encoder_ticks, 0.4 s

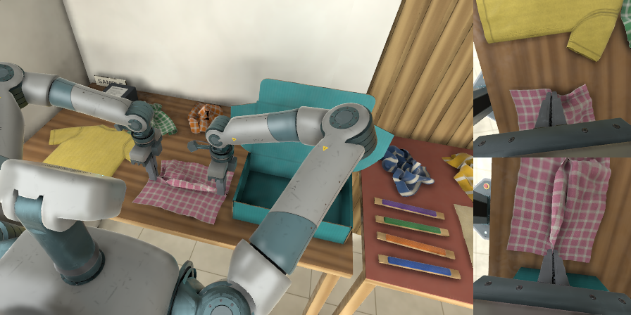R joints 119 27 -119 119 -75 65 -8, 514 -108 28, 3 1 -100, 100 0 3, 2. L joints 112 33 -111 120 100 -73 -8, 516 134 27, 3 0 -100, 100 0 3, 2. Torso joints 530. Base. Camera -126 -287 840, 70 15 -70, 24 -97 3
3397,2359,689,3398,1190,2787,1958,2,3325,2426,780,3410,3187,1212,1954,2,530,0,0,2048

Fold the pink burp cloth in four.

3438,2366,709,3408,1192,2808,1961,2,3364,2436,802,3425,3190,1193,1964,1,531,0,0,2048
